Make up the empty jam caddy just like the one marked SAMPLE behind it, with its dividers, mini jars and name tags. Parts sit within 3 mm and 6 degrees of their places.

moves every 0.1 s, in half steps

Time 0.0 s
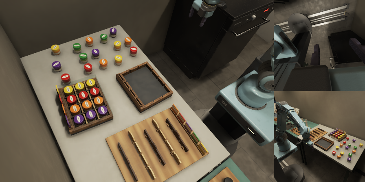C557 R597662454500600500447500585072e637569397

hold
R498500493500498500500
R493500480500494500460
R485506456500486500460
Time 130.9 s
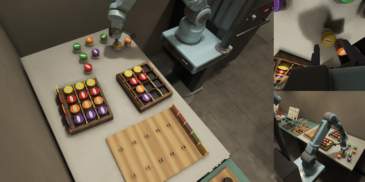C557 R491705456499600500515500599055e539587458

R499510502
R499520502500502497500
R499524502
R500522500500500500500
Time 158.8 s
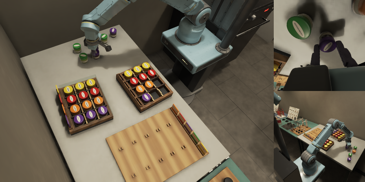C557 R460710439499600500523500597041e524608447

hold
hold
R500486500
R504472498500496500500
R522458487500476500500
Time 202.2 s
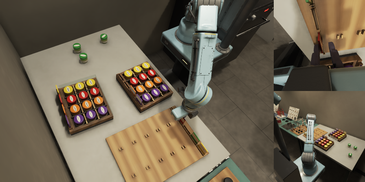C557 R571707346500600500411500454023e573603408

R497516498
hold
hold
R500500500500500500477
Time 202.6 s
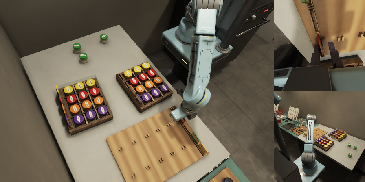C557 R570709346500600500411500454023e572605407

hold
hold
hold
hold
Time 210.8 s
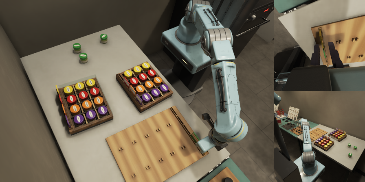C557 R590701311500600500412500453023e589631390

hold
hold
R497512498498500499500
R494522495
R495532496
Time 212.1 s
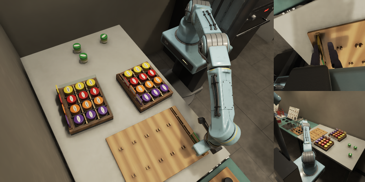C557 R588709310500600500411500454016e588635388

hold
hold
hold
hold
hold
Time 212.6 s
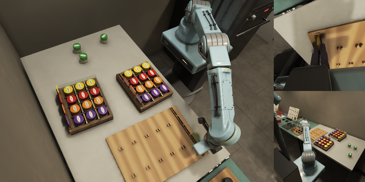C557 R589709310500600500411500454003e588635388

R500486500
R500468500
R500446500
R500436500
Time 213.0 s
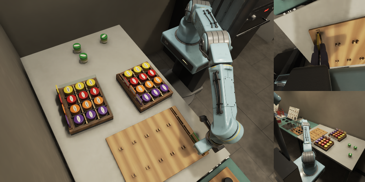C557 R588705310500600500411500454003e589632389

R500436500
R498444503
R484462515
R466474532500498500500
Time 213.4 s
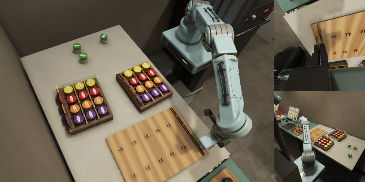C557 R587691312500600500411500454003e588626392

R442480554
R425478574500498500500
R414478586500498500500
R409480589500498500500
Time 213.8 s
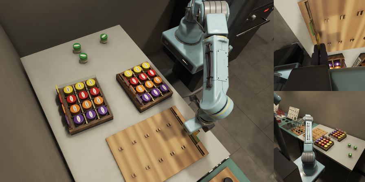C557 R575688324500600499412500453003e578608403

R409484589500498500500
R409484589500498500500
R410484588502498501500
R409486589502496501500
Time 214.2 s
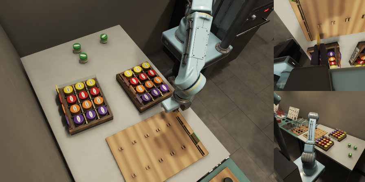C557 R553684346500600499413500451003e567596417

R408488591
R408488591500498500500
R409490589500498500500
R410492588500498500500
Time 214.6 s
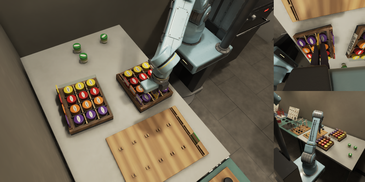C557 R533681366500600499414500449003e558588431

R407494588500498500500
R407498588
R409502589500498500500
R410506588
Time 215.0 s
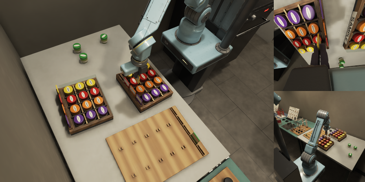C557 R513681385500600499414500448003e550586443

R418516581502498501500
R429526569
R455540544
R480550520
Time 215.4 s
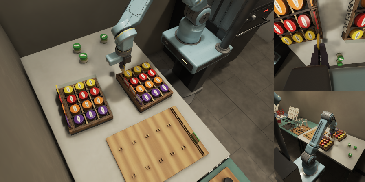C557 R499686400500600499415500447003e542588450

R495544504
R500532500
R500518500
R500510500
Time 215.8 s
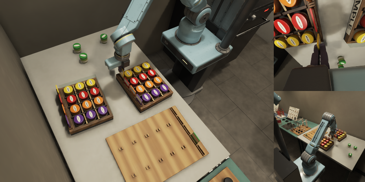C557 R498693400500600500415500447003e539591448

hold
hold
R500500500
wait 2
R501512498
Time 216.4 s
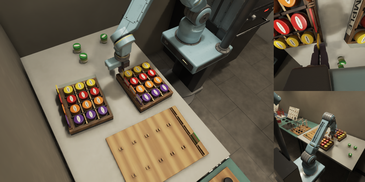C557 R498694400500600500415500447003e539591448

R501522498
R501526498
R502522501
R502520501
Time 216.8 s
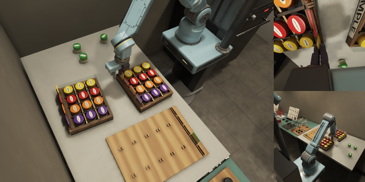C557 R499699400500600500415500447003e537593447

R500518500
R500516500
R500512500
hold
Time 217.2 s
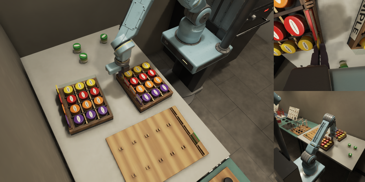C557 R499702400500600500415500447003e536595446

hold
R500504500500498497513
hold
R500504500500500500500
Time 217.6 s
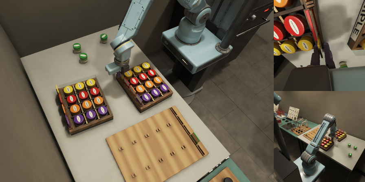C557 R499703400501600499415501447017e536595446

hold
R500498500
hold
R502494501
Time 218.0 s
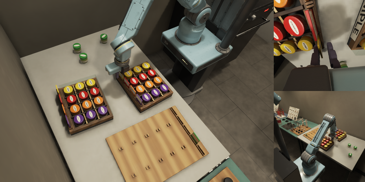C557 R499702400500600499415500447019e536595446

R503486502
R503474502
R502460501
R506454505
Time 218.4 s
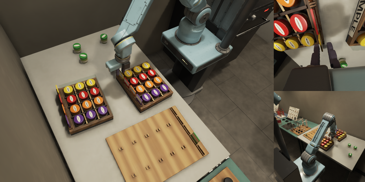C557 R499697400500600499415500447019e538592448

R517458510
R536458522500500500540
R555448533500500500540
R571438545500500500540
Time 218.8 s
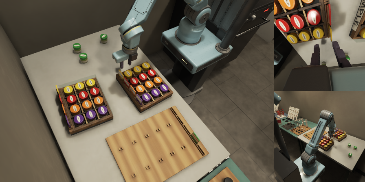C557 R509685406500600499415500447039e546583453

R577436550501500498539
R582436554
R584438555
R579444551500500500500
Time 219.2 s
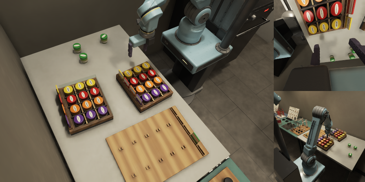C557 R524673416500600499415500447071e564571465

R571454545
R557468537
R538482526
R520494513
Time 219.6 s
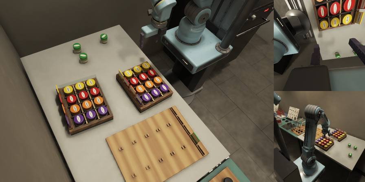C557 R537666424500600499415500447071e579565473

hold
hold
hold
R500500500
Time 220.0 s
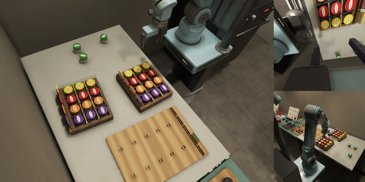C557 R537666424500600499415500447071e580565473

hold
hold
hold
hold
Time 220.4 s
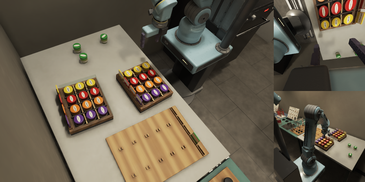C557 R537666424500600499415500447071e580565473

hold
hold
hold
hold
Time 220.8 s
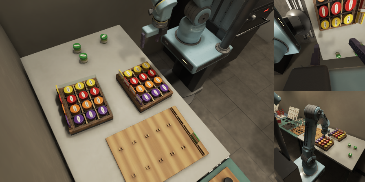C557 R537666424500600499415500447071e580565473

done
